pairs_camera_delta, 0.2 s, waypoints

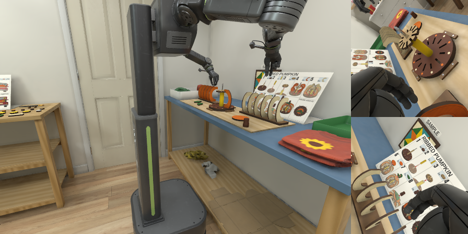R 462 -215 817, 1 96 28, 62 -22 75, 44, tips 13 11 104, 20 68 105, 5 68 106, -9 34 55, -18 33 50. L 320 -273 1371, 17 93 33, -36 -26 90, 19, tips 13 -23 104, 20 -55 105, 6 -55 105, -8 -34 56, -18 -33 50. Base. Camera 1088, -1 -96 -28

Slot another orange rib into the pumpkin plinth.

R: grip=+1 thumb thumb_x=+0 thumb_y=+0 thumb_z=+0 index index_x=+0 index_y=+0 index_z=+0 middle middle_x=+0 middle_y=+0 middle_z=+0 ring ring_x=+0 ring_y=+1 ring_z=-1 little little_x=+0 little_y=+0 little_z=+0 | L: position x=-1 y=+23 z=+6 rotation rx=+0.0 ry=-0.1 rz=+0.0 grip=-2 thumb thumb_x=+0 thumb_y=-2 thumb_z=+0 index index_x=+0 index_y=+2 index_z=+0 middle middle_x=+0 middle_y=+2 middle_z=+0 ring ring_x=+0 ring_y=+0 ring_z=+0 little little_x=+0 little_y=+0 little_z=+0 | base forward=+0 left=+0 turn_left=+0.0
